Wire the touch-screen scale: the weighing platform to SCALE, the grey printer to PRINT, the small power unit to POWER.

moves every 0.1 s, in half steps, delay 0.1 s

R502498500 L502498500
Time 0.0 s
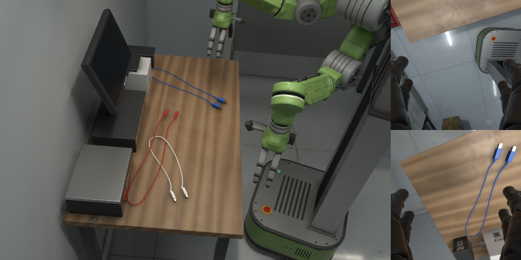C547 R534725578500600500465500406126t518426647i518574647m482574647r482426647e609683577 L566725432500600500535500594126t518574647i518426647m482426647r482574647e617681486

B504500505
B513501519
B525502536
B536503550
B542503559
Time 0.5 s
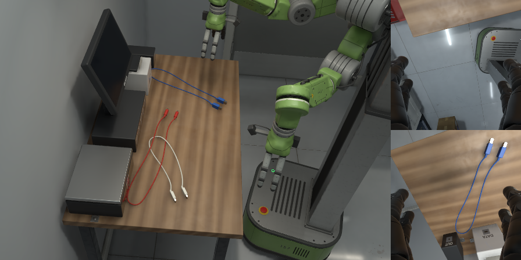C547 R525724571499600500472500404126t518426647i518574647m482574647r482426647e600683576 L567725427499600500528500596126t518574647i518426647m482426647r482574647e614680486

B544504562
B542504559
B535503549
B524502535
B512501517
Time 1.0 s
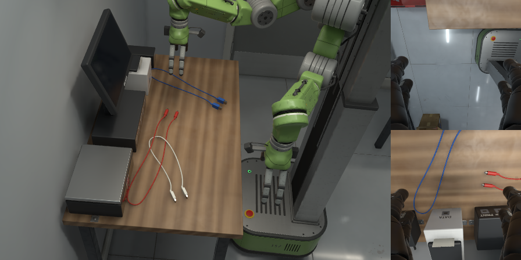C547 R493726548501600500493500400126t518426647i518574647m482574647r482426647e568683569 L565726416501600500507500600126t518574647i518426647m482426647r482574647e601680483

hold
L508496505
hold
hold
hold
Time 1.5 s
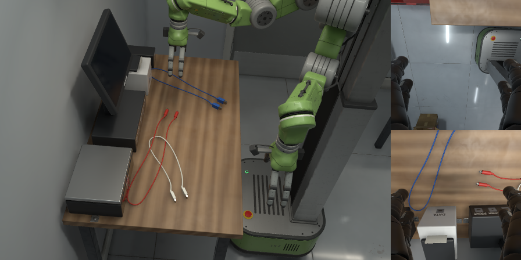C547 R494725546500600500495500400126t518426647i518574647m482574647r482426647e564683567 L568725415500600500505500600126t518574647i518426647m482426647r482574647e600680483

hold
hold
hold
hold
hold
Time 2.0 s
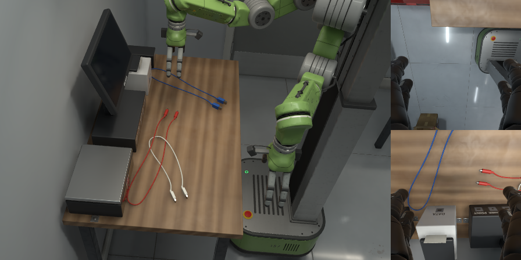C547 R493725545500600500495500400126t518426647i518574647m482574647r482426647e564683567 L567726415500600500505500600126t518574647i518426647m482426647r482574647e599680483

E488501
E461505
E429508
E406511
E403511
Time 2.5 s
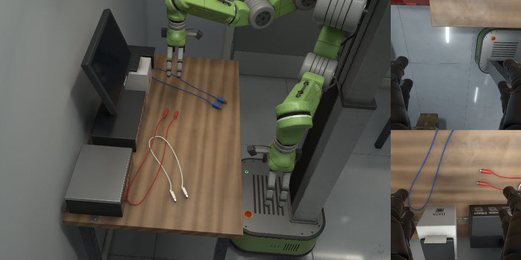C547 R492725545500600500495500400126t518426647i518574647m482574647r482426647e564683567 L566726415500600500505500600126t518574647i518426647m482426647r482574647e599680483

E423509
E454505
hold
hold
hold
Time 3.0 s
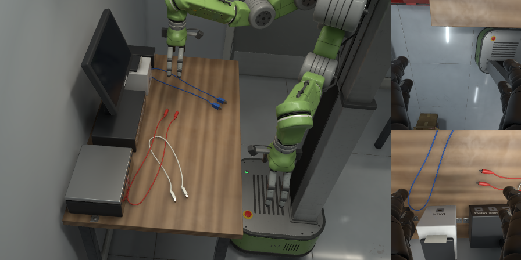C547 R493725545500600500495500400126t518426647i518574647m482574647r482426647e564683567 L567725415500600500505500600126t518574647i518426647m482426647r482574647e599680483

hold
hold
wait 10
R502504498500508500500t500504500i500496500m500496500r500504500 L490502508500520500500
R502508494500516500500t500510500i500490500m500490500r500510500 L475506515500542500500
R502510494500518500500t500512500i500489500m500489500r500511500 L459510523500564500500
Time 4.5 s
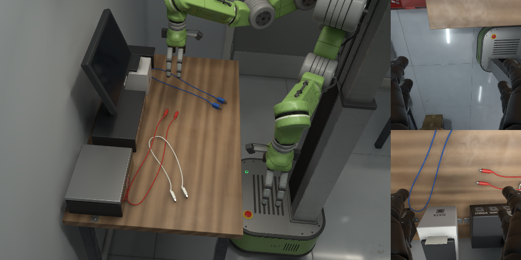C547 R493726545500600500491500400126t518429647i518571647m482571647r482429647e564683567 L565726416500600500516500599126t518574647i518426647m482426647r482574647e599681483

R502510494500520500500t500510500i500489500m500489500r500511500 L447512528500582500500
R504514490500524500500t500507500i500489500m500489500r500511500 L445514530500588500500
R504516488500528502500t500505500i500489500m500489500r500511500e502500498 L445512530502590502500e492526490
R505520486500534502500t500505500i500489500m500489500r500511500e504506496 L445512530502590502500e494516492
R505520486498536500500t500506499i500489499m500489499r500511499 L445514530500590502500
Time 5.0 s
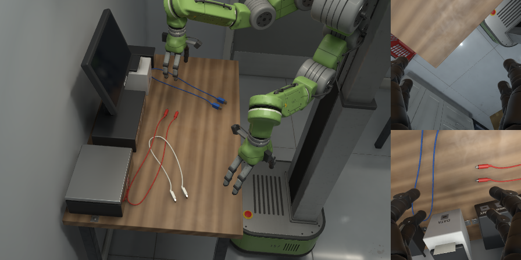C547 R493730542500600501467501405094t518443647i518553647m482553647r482447647e564683566 L550730424501600500582500558126t518574647i518426647m482426647r482574647e599686481

R505520486498536500500t500507500i500489495m500489495r500511495 L445514532500590500500
R505520486500536500500t500508500i500488490m500488490r500512490 L443512530502590500500
R505520486500536502500t500509498i500487485m500487485r500513485 L443512530502590502500
R505522484500536502500t500509495i500489489m500489489r500511489 L445514530500590502500
R505522486500536500500t500509491i500490493m500490493r500510493 L445514530500590502500
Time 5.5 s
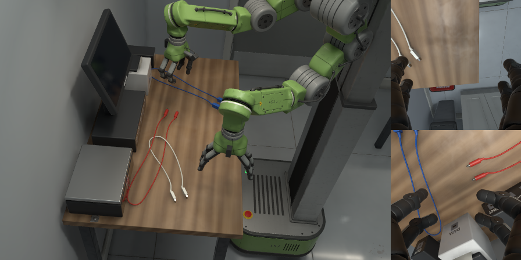C547 R493736538500600500437500423061t518456646i518533634m482533634r482467634e565684565 L534734432501600500597499474126t518574647i518426647m482426647r482574647e594689477

R505520486498538500500t500509488i500491498m500491498r500509498 L445512530502590502500
R505520486498538500500t500511489i500494499m500494499r500506499 L445512532502590500500
R505520486500536502500t500509493i500496500m500496500r500504500 L445514532500590502500
R505520486500536502500t500508497i500498500m500498500r500502500 L443512530500590502500
R505522486500536500500t500508499 L447510530500586502500
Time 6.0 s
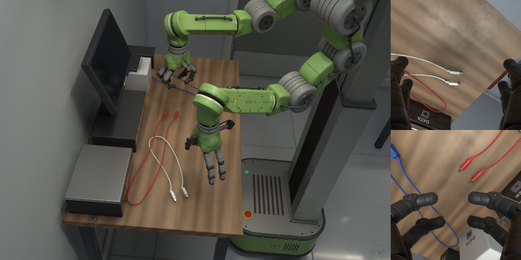C547 R494743533500600500413500450035t518472631i518523631m482523631r482477631e565684563 L518738440501600500542500409126t518574647i518426647m482426647r482574647e586694474

R505520486500536500500t500500499i500497499m500497499r500503499 L457508524500570502500
R505520486500536500500t500500498i500493497m500493497r500507497 L469506519500550502500
R505520486498536502500t500500501i500499500m500499500r500501500 L486502511500526502500
R505520486498536502500t500505499i500497499m500497499r500503499
R507520486500536500500t500503501i500504502m500504502r500496502
